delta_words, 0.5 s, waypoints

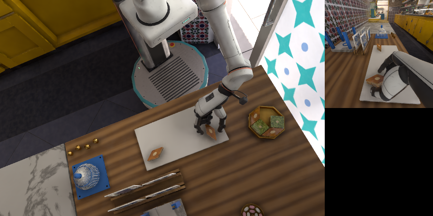R 40 966 220, 7 83 -56, -99 2 -10, 37, tips 22 26 176, 21 107 178, 9 62 106, -14 57 93, -31 56 84. Base. Camera 1011, -17 93 33, 98 18 0

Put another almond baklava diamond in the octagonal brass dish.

R up 1 tipaway 0 close 19t500513500i500486500m500500500r500500500l500500500 B500500500
